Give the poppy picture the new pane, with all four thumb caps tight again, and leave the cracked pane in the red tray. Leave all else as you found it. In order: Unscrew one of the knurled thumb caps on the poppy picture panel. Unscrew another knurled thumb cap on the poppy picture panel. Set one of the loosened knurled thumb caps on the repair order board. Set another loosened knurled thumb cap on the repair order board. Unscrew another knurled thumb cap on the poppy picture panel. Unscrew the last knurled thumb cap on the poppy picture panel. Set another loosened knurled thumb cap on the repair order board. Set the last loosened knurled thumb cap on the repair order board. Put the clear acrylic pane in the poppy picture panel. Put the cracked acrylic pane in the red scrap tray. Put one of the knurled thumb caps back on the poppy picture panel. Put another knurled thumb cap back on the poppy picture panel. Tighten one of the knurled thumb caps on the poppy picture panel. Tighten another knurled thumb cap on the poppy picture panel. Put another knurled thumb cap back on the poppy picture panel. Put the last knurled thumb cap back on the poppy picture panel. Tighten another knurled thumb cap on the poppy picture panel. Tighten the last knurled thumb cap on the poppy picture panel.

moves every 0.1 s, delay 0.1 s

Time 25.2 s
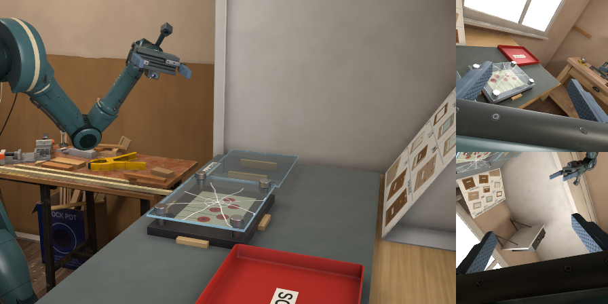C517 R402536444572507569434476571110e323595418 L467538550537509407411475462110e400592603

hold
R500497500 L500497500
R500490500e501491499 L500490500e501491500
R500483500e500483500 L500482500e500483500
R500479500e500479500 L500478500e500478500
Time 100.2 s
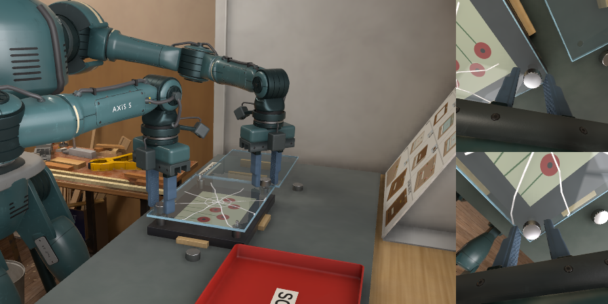C517 R474592467500600500563500423036e425541410 L525593505500600500593500537036e484536568

R500500500500559500500 L500501500500559500500
R500500500500559500500 L500500499500559500500
R499500500499559501500e499505501 L500500499500559501500e500495499
R500500500499559500500 L500500500500559501500
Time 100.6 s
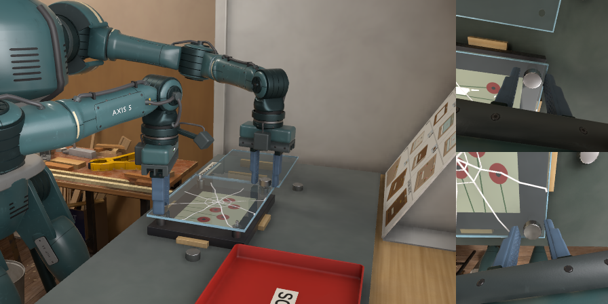C517 R474592467500600500481500402036e424545411 L525593505500600500588500452036e484535569

R500500500499559500500 L500500500499559500500
R500500500500559500500 L500500500499559500500
R500500500500559500500e499507502 L500500501500558500500e501496500
R500501500499559501500 L500500500500559500500
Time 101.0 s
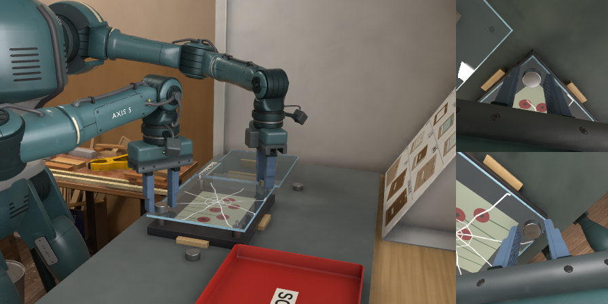C517 R474592467500600500407500463036e424548412 L525593505500600500507500400036e484533569

R500500500499555501500 L500499500500555501500
R500500500500534500500 L500500500500534501500
L500500500499513500500
R500500500500502500500
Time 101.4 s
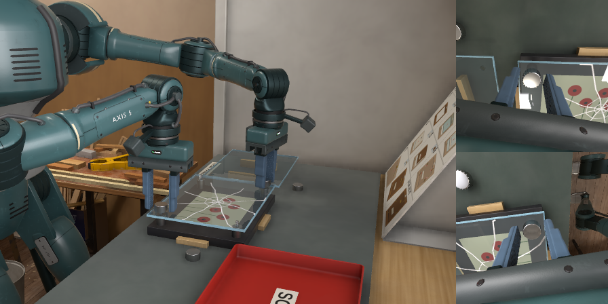C517 R474592467500600500403500526036e423551413 L525593505500600500446500416036e484533569

hold
hold
R500500500500500500464 L500500500500499500464
hold
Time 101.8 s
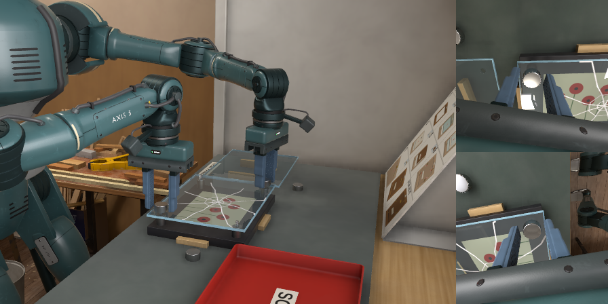C517 R474592467500600500404500526036e423551413 L525593505500600500446500416036e484533569

hold
hold
R500500500500495500500 L500500499501496500500
R500500500500475500500 L500500499501476500500
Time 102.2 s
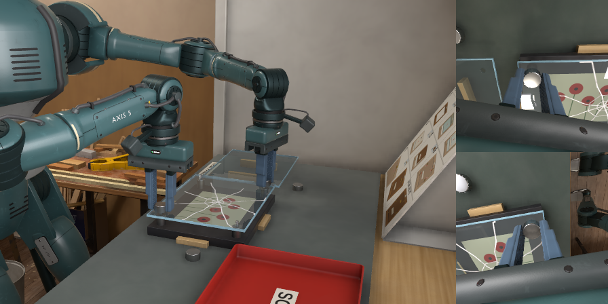C517 R474592467500600500404500526024e424551413 L525593505500600500446500416024e484533569

R500500500500453499500 L500500499500454500500e500500499
R500500500501444499500 L500500500500443499500
R500500500501442500500e501490496 L500500500501441499500
R500500500501441500500 L500500500501441500500
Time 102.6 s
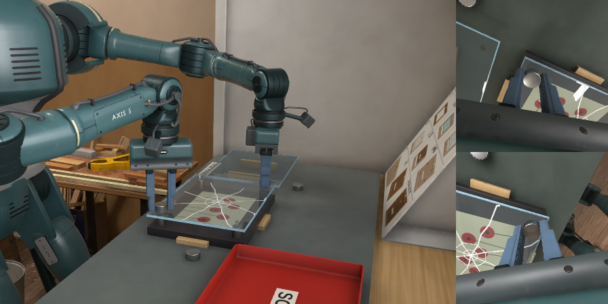C517 R474592467500600500409500458024e424547412 L525593505500600500512500401024e484534569

R500500500501441500500 L500500500500442500500e500501500
R501500500501442500500 L500500500501442500500
R501500500501442499500 L500500500501441500500
R501500500501441499500e501491497 L500500500500441500500e500501500
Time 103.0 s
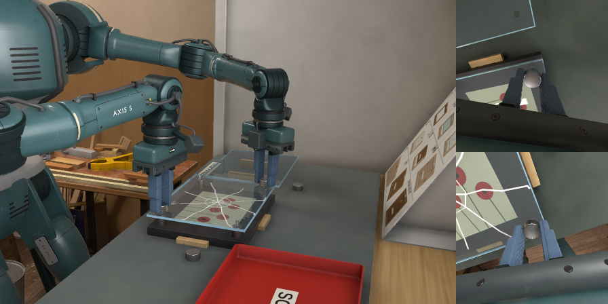C517 R474592467499600499464499407024e425545412 L525593505500600500578500437024e484534568

R501500500501441500500 L500500500500441500500
R501500500501441500500 L500500500501441500500
R501500500502441500500 L500500500501441500500
R501500501502441500500e500492498 L499500500501441500500e500501500
